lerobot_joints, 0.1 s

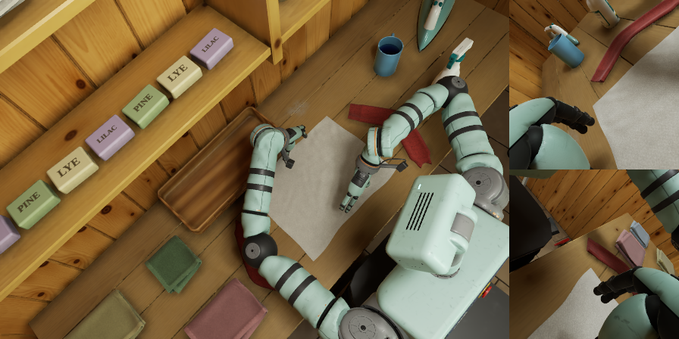R joints 78 64 -48 137 121 -76 15, 337 -65 950, 0 0 -100, -9 100 0, 81, tips 13 -10 103, 18 89 104, 3 90 105. L joints 93 26 -52 67 117 -86 -4, 578 -68 950, 0 0 -100, -9 100 0, 81, tips 13 10 103, 18 -89 104, 3 -89 105. Torso joints 169. Base. Camera 183 319 2059, 36 -20 -91, -70 -70 -12
{"right_j1.pos": 77.8, "right_j2.pos": 63.6, "right_j3.pos": -48.2, "right_j4.pos": 136.5, "right_j5.pos": 121.2, "right_j6.pos": -76.3, "right_j7.pos": 14.8, "right_grip.pos": 100, "right_thumb_x.pos": 12.7, "right_thumb_y.pos": -10.1, "right_thumb_z.pos": 103.4, "right_index_x.pos": 17.8, "right_index_y.pos": 88.6, "right_index_z.pos": 104.4, "right_middle_x.pos": 3.4, "right_middle_y.pos": 89.5, "right_middle_z.pos": 105.3, "left_j1.pos": 92.7, "left_j2.pos": 26.0, "left_j3.pos": -51.9, "left_j4.pos": 67.5, "left_j5.pos": 117.3, "left_j6.pos": -85.6, "left_j7.pos": -4.0, "left_grip.pos": 100, "left_thumb_x.pos": 12.7, "left_thumb_y.pos": 10.1, "left_thumb_z.pos": 103.4, "left_index_x.pos": 17.8, "left_index_y.pos": -88.6, "left_index_z.pos": 104.4, "left_middle_x.pos": 3.5, "left_middle_y.pos": -89.5, "left_middle_z.pos": 105.2, "t1.pos": 169.4, "forward.pos": 0.0, "left.pos": 0.0, "turn_left.pos": 0.0}

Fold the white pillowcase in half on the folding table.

{"right_j1.pos": 73.6, "right_j2.pos": 62.4, "right_j3.pos": -50.0, "right_j4.pos": 136.8, "right_j5.pos": 115.6, "right_j6.pos": -74.9, "right_j7.pos": 13.3, "right_grip.pos": 85, "right_thumb_x.pos": 12.7, "right_thumb_y.pos": 0.9, "right_thumb_z.pos": 104.4, "right_index_x.pos": 17.8, "right_index_y.pos": 77.6, "right_index_z.pos": 105.4, "right_middle_x.pos": 3.4, "right_middle_y.pos": 77.5, "right_middle_z.pos": 105.3, "left_j1.pos": 89.9, "left_j2.pos": 25.3, "left_j3.pos": -52.3, "left_j4.pos": 67.8, "left_j5.pos": 114.5, "left_j6.pos": -83.3, "left_j7.pos": -5.8, "left_grip.pos": 85, "left_thumb_x.pos": 12.7, "left_thumb_y.pos": -0.9, "left_thumb_z.pos": 104.4, "left_index_x.pos": 17.8, "left_index_y.pos": -77.6, "left_index_z.pos": 105.4, "left_middle_x.pos": 3.5, "left_middle_y.pos": -77.4, "left_middle_z.pos": 105.2, "t1.pos": 169.2, "forward.pos": -0.2, "left.pos": 0.0, "turn_left.pos": 0.0}
